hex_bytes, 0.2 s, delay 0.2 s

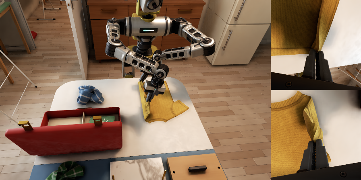R 103 757 727, -25 97 -3, -96 -25 -10, 4. L 70 796 951, -43 90 -5, -90 -43 -9, 4. Base. Camera 841, 2 68 73, 100 -3 0

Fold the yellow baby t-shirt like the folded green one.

81371F7E979C7FF7E4F247FC7BA7EE7297F27F8F2D800800800
